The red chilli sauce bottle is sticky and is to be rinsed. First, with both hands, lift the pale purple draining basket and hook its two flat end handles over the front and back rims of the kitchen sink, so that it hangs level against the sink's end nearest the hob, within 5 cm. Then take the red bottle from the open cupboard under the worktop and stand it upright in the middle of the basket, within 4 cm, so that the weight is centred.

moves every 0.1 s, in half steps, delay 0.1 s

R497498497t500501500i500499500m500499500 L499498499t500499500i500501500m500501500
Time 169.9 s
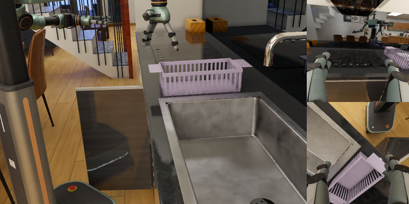C523 R509573556500600500423500564126t500425646i512574647m488574647e502503478 L435571715600507502502499400126t500575645i512426647m488426647e339553645

R501498499501502499500t500509500i500491500m500491500 L500500494497502500500t500491500i500509500m500509500
R507498502503504494500t500512500i500488500m500488500 L505504490494502500500t500488500i500512500m500512500
R520496506505510490500t500511500i500489500m500489500 L512510481489506503500t500489500i500511500m500511500
R534496512506518486500t500508499i500490499m500490499 L519518468481510507500t500492500i500511500m500511500
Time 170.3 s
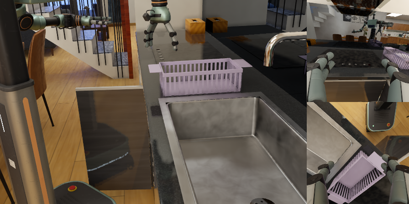C523 R510573557502600501425501566111t500435646i512563647m488563647e502502478 L436572714600507500501496400112t500565646i512436647m488436647e339553645

R545496515509524483500t500506500i500489500m500489500 L525524457473512509500t500493500i500511500m500511500
R549498517509526480500t500506500i500489500m500489500 L530528450470512509500t500494500i500511500m500511500
R553498518510528479500t500506500i500488500m500488500 L533528447469514510500t500494500i500511500m500511500
R550500518510528479500t500507500i500489500m500489500 L533528447470514512500t500494500i500511500m500511500
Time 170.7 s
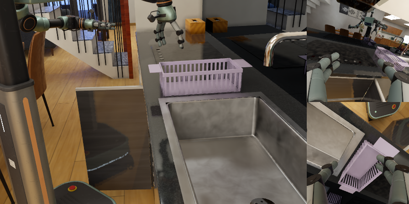C523 R520572561515599506438505578090t500443646i512551647m488551647e499512478 L442577705599512490493477403090t500556646i512449647m488449647e344555643

R553502516510530479500t500508500i500489500m500489500 L534526446467514512500t500493500i500511500m500511500
R553506516510530479500t500509500i500488500m500488500 L533526444467514512500t500492500i500511500m500511500
R553514516510532482500t500509500i500488500m500488500 L533526444469514513500t500491500i500512500m500512500
R552522514510532482500t500509500i500488500m500488500 L531526443469512513500t500491500i500512500m500512500
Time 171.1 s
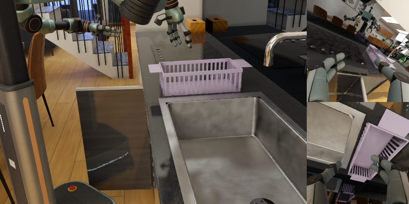C523 R534574565532595508460505591064t500454646i512535647m488535647e493531485 L450584691595517475486451414065t500547646i512464647m488464647e353557640

R551532513509530483500t500508500i500488500m500488500 L533524444469512513500t500491500i500511500m500511500
R548542510507530485500t500511500i500494500m500494500 L533524441467512515500t500490500i500506500m500506500
R542552507505526487500t500512500i500495500m500495500 L531524443470512515500t500488500i500504500m500504500
R537558504502524490500t500512500 L531524440468512516500t500488500
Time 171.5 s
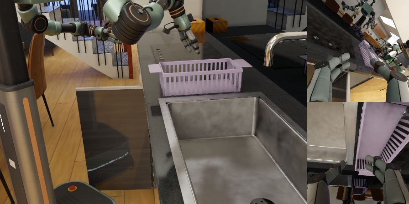C523 R545583567542591505481503598041t500466646i512525647m488525647e485545495 L457590680591519463485431429044t500535646i512474647m488474647e361558638

R528560504500520492500t500503499i500496499m500496499 L533522439468510516500t500494498i500506498m500506498
R523556503499516493500t500509497i500491497m500491497 L531520437470510518500t500496500i500501500m500501500
R514546500500510494500t500504499i500498499m500498499 L531522437470510518500t500498500
R507528499499506496500t500509498i500496499m500496499 L530520439470510518500
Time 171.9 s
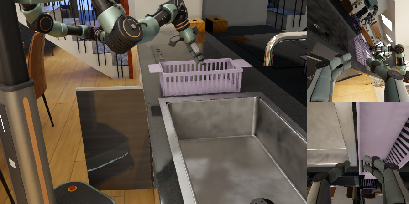C523 R550594568546589500492504600027t500475644i512519645m488519645e479552502 L464594668586520453489417445034t500528645i512477646m488477646e366558635

R501514499t500500501i500504501m500504501 L530518439471510519500i500499500m500499500
L529518434473510520500
Ri500504501m500504501 L529518434473510520500
Rt500499501 L530516433471510522500
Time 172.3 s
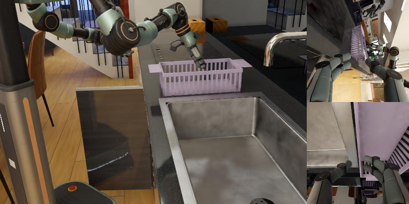C523 R551597568547588499494505600028t500477645i512521646m488521646e477554505 L470599655580521443499407464034t500526646i512475647m488475647e374556632

L526514437474508522500
L524512441478506521500
L518510452483506517500
L511504468488504511500
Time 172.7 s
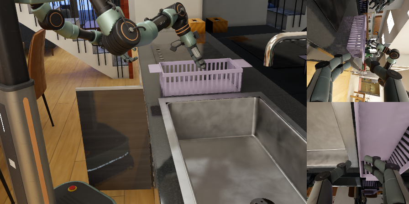C523 R551597568547588499494505600029t500476646i512522646m488522646e477554505 L476602641573521435512402482034t500526646i512475647m488475647e382554630

L503502483494502506500
hold
hold
L497496500500500500500
hold
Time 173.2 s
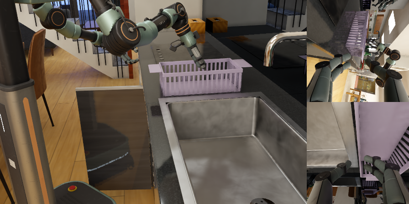C523 R551597568547588499494505600029t500476646i512522646m488522646e477554505 L477603638571521433515402485034t500526646i512475647m488475647e384553629

hold
R496494498
hold
hold
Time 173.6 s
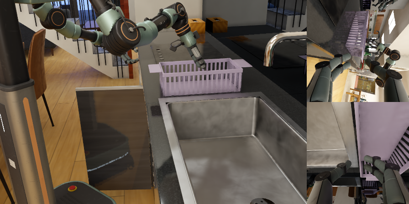C523 R551597568547588499494505600029t500476646i512522646m488522646e477554504 L478603638571521433515402486034t500526646i512475647m488475647e384553629

R497498500t500501500
R500502500t500502499i500499500m500499500
R501506501t500506498i500497499m500497499
R507512502t500501500i500500501m500500501
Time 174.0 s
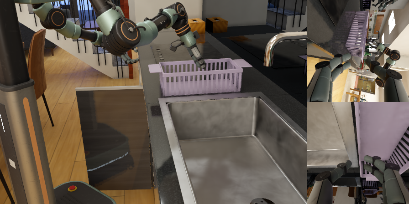C523 R551597568547588499494505600028t500477645i512522646m488522646e477554504 L478603638571521433515402486034t500526646i512475647m488475647e384553629

R510520502t500505499i500497499m500497499
R513524502t500500501i500498501m500498501
R513528502t500502500i500498500m500498500
R511524503t500507498i500494499m500494499
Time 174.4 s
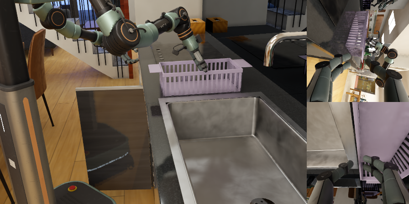C523 R554602568547588499494505600022t500481645i512520646m488520646e477555507 L478603638571521433515402486034t500526646i512475647m488475647e384553629

R508518500t500501500i500499500m500499500
R506510500501502499500t500504499i500496499m500496499
R503506500t500496502i500501501m500501501
R500502500
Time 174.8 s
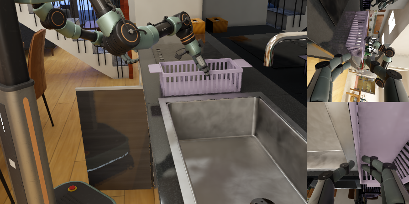C523 R556606569547588499495504600015t500484644i512516646m488516646e476555509 L478603638571521433515402486034t500526646i512475647m488475647e384553629

R497500500
Ri500501500m500501500
Rt500504500i500496500m500496500
Rt500505500i500495500m500495500
Rt500505500i500495500m500495500
